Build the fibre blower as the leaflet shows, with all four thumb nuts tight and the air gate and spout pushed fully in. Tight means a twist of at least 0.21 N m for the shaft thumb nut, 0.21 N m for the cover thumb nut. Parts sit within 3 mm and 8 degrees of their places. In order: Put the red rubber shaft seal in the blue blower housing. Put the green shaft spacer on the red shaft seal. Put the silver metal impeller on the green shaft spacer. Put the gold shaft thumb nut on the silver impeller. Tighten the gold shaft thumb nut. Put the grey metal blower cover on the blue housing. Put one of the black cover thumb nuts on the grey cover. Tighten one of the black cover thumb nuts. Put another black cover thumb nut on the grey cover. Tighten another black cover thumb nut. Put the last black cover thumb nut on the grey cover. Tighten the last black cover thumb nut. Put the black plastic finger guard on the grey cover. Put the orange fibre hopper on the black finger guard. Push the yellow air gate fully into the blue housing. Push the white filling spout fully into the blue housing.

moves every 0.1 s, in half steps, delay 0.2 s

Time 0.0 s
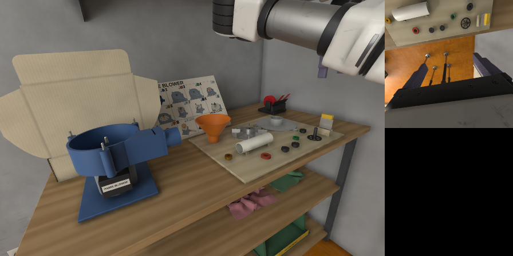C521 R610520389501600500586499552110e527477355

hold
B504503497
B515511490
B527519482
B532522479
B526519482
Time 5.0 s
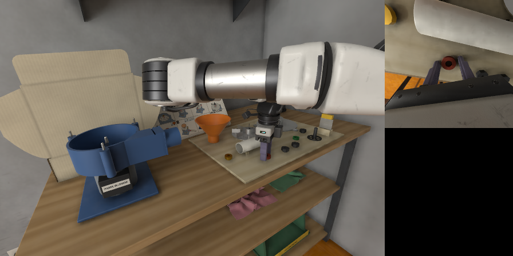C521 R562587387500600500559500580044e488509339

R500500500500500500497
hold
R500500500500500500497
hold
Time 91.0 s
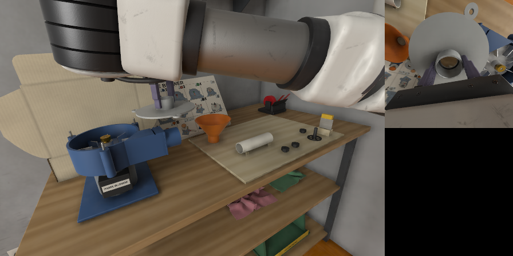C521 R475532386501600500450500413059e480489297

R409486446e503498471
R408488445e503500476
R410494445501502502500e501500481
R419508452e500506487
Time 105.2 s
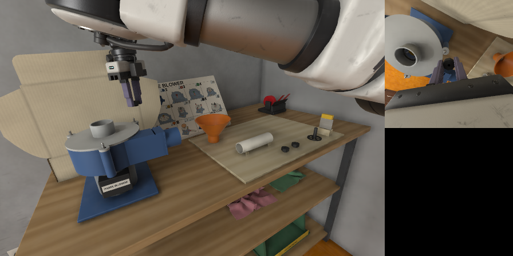C521 R452529385500600500541500591025e483480300

hold
R500500500
hold
R500502500
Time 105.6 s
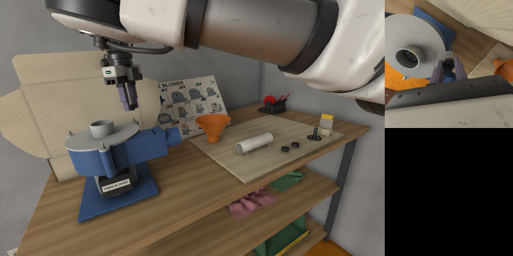C521 R451532384500600500537500593025e483481300

R500512500
R499520498
R497524499
R498524501
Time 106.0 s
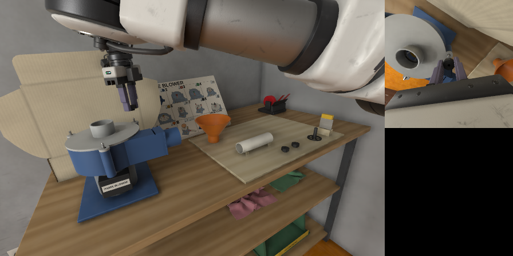C521 R451533384500600500537500593025e482481300

R500518500
R500512500
R500508500
R500508500
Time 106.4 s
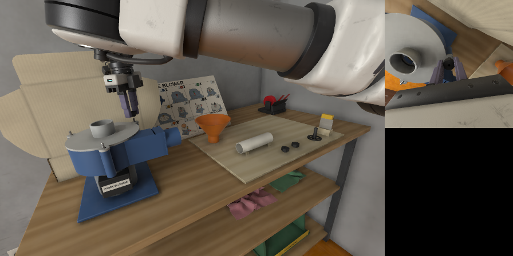C521 R450537384500600500537500593025e482484299

R500510500
R500512500e501498497
R500512500
R500508500
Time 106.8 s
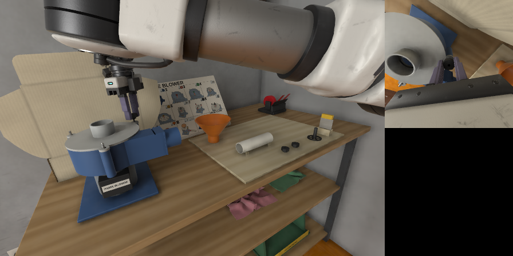C521 R450539384500600500537500593025e481485299

hold
hold
R500502500500542500500
R500502500500586500500e496516497
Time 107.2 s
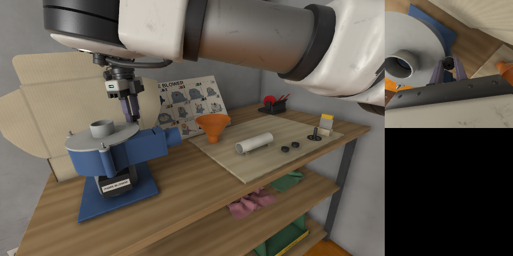C521 R450541384500600500537500593025e481485299

R500502500500602500500e497512499
R500502500500602500500
R498502501502602499500e497512499
R497502499502602499500
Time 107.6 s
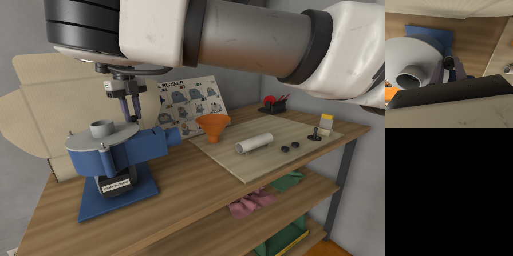C521 R450541384500600500577500564025e481487299

R497502499502602499500
R497502499502602499500e496514497
R497502499502602499500
R497502499502602499500e497510499
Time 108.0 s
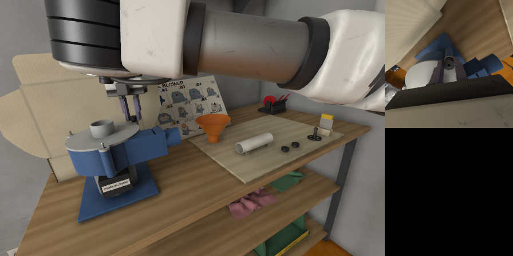C521 R451541384500600500600500492025e480490299

R497502499501602497500
R497502499499602498500e499506503
R497502499500602500500
R496502500500602500500e498510501
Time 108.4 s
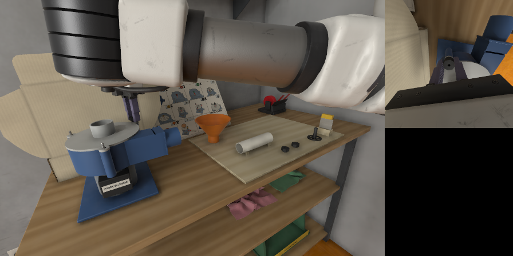C521 R451541384500600500566500425025e480493299

R496502500500602500500
R496502500502594499500e498508501
R496502502500560500500
R496502502500522500500
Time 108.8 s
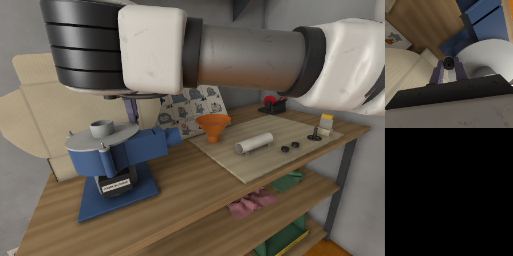C521 R451541384500600500496500400025e479495299

hold
hold
R496502502500498500510
R496502502500498500509
